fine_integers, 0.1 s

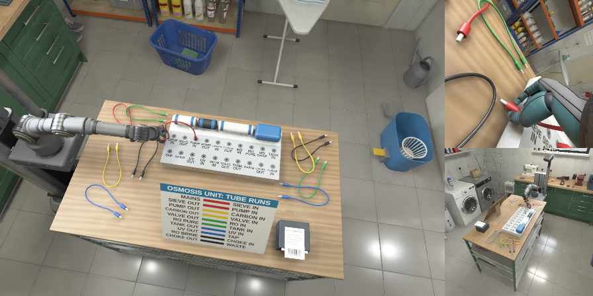R 641 83 27, 22 -10 -97, 6 99 -9, 8, tips 13 24 104, 13 52 105, 5 37 63. Base. Camera 986 -508 1191, -5 45 -89, 99 14 2
64070,8312,2723,749,29164,-1377,781,1276,2416,10419,1310,5242,10540,528,3673,6256,0,0,0

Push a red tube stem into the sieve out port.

64069,8304,2723,749,29164,-1377,288,1276,2716,10419,1309,4742,10541,536,3677,6250,3,-7,0
